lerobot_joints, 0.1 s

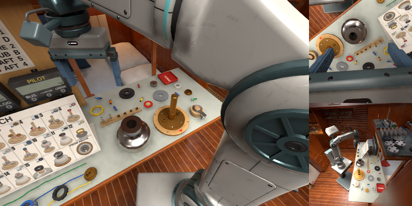R joints -41 -1 12 82 0 99 54, 281 301 436, 0 0 -100, 0 100 0, 110. Torso joints 556. Base. Head -1 47. Camera 3 149 647, 68 -1 -73, -1 -100 0
{"j1.pos": -41.0, "j2.pos": -0.7, "j3.pos": 12.4, "j4.pos": 81.6, "j5.pos": 0.2, "j6.pos": 99.1, "j7.pos": 53.5, "grip.pos": 100, "t1.pos": 556.0, "forward.pos": 0.0, "left.pos": 0.0, "turn_left.pos": 0.0, "pan.pos": -0.8, "tilt.pos": 47.2}

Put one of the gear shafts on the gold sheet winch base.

{"j1.pos": -41.2, "j2.pos": -0.6, "j3.pos": 12.6, "j4.pos": 81.6, "j5.pos": 0.1, "j6.pos": 99.0, "j7.pos": 53.7, "grip.pos": 100, "t1.pos": 556.0, "forward.pos": 16.3, "left.pos": 0.8, "turn_left.pos": 6.0, "pan.pos": -0.8, "tilt.pos": 47.2}
